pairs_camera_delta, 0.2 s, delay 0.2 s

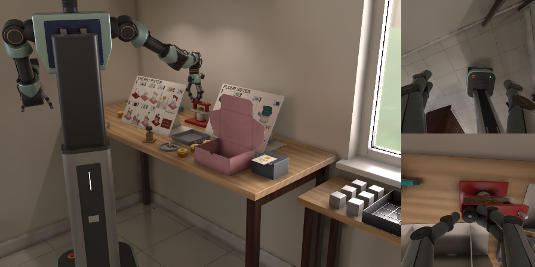R -36 -213 2622, 1 95 32, 75 20 -63, 29, tips 0 -24 145, 12 23 147, -12 22 146. L -893 -141 2413, 1 95 32, 95 -11 29, 126, tips 0 75 145, 12 -74 147, -12 -74 147. Base. Camera 796, -1 -95 -32

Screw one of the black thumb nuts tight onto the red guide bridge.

R: position x=+0 y=+0 z=-2 rotation rx=-0.8 ry=-51.1 rz=-17.4 grip=+1 thumb thumb_x=+0 thumb_y=+0 thumb_z=+0 index index_x=+0 index_y=-1 index_z=+0 middle middle_x=+0 middle_y=+0 middle_z=+0 | L: position x=+0 y=+0 z=+0 | base forward=+0 left=+0 turn_left=+0.0
